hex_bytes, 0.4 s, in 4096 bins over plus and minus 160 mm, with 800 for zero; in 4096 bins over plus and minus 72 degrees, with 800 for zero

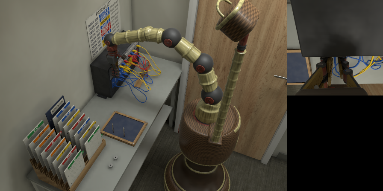R -185 1298 1508, 8 100 -3, 40 0 92, 13. Camera 2308, 0 71 71, 100 0 0

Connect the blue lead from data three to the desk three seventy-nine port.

82E7FB7FD80680C800FFF
